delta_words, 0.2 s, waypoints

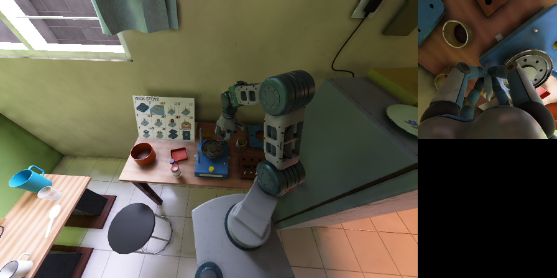R 96 648 523, 0 100 0, -100 0 -7, 8, tips 0 -13 156, 14 0 156, 0 14 156, -13 0 156. Base. Head -11 52. Camera 773, 0 79 61, 100 0 0

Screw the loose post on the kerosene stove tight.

R up 1 cw 27 close 8t500521487i467500476m500468477r531500477 B500500500 E501500
